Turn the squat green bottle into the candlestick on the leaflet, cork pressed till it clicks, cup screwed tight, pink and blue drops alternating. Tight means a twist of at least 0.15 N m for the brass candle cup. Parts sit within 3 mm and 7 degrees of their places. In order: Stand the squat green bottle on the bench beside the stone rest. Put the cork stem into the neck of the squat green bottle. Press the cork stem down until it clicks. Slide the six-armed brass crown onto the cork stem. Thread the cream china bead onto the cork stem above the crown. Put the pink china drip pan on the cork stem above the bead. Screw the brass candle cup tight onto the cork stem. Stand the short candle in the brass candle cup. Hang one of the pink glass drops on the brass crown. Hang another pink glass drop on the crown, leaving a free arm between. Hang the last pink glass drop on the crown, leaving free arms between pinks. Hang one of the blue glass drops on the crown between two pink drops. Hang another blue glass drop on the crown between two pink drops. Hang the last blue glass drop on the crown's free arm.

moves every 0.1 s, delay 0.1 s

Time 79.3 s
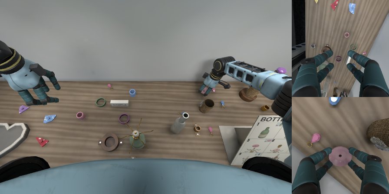C560 R590661355500600501436500423038t519473630i519527630m481526630r481473630e600571287 L420589304501600501479500598034t519525631i519475631m481475631r481525631e371547245 E500560

R500493499
hold
R500498499
hold
hold
R497495496
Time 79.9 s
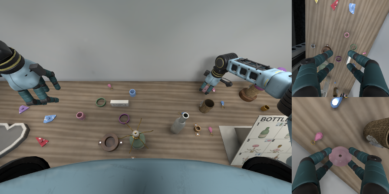C560 R590658355500600500436500423038t519473630i519527630m481526630r481473630e602570286 L420589304501600501479500598034t518525631i519475631m481475631r481525631e371547245 E500560

R493490493
R486482488
R479474484500499500500
R471464478499498500500e515480491
R465456473499497500500
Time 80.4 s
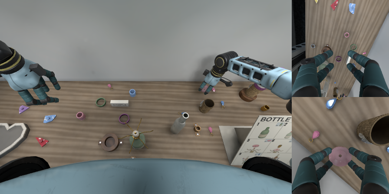C561 R585652351500600501436500423038t519473630i519527630m481526630r481473630e606567283 L420589304501600501479500598034t518525631i519475631m481475631r481525631e371547245 E500560

R459452468499497500500
R456452465499497500500
R453455463499496500500
R451460462499496500500
R448465460498496500500
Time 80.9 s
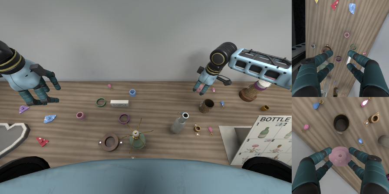C560 R569634340501600501439501421038t519473630i519527630m481526630r481473630e612558279 L420589304501600501479500598034t519525631i519475631m481475631r481525631e371547246 E500560

R446469459498495500500e492490512
R444473457498495500500e487492517
R443476456498495499500
R443478456499495500500
R443479456499494500500
